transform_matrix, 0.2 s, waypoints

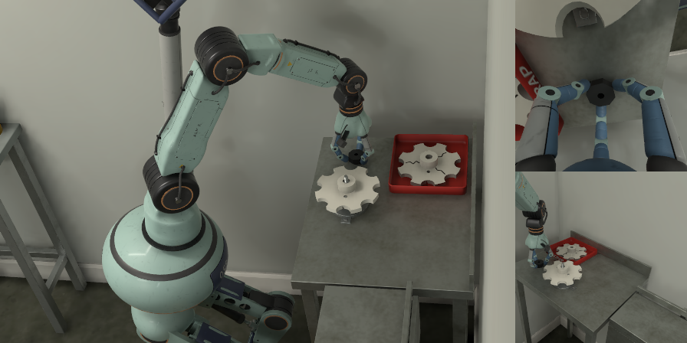R 383 235 23, 0 -1 -100, -76 65 0, 39, tips 0 -27 147, 24 14 147, -24 14 147. Camera 685 -1325 1425, -26 70 -66, 96 21 -16
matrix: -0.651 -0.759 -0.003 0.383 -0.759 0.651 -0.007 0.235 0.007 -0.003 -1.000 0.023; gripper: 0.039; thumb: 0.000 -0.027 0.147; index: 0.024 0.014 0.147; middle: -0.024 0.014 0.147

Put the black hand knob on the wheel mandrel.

gripper: 0.023; thumb: 0.000 -0.016 0.143; index: 0.012 0.007 0.141; middle: -0.011 0.006 0.141
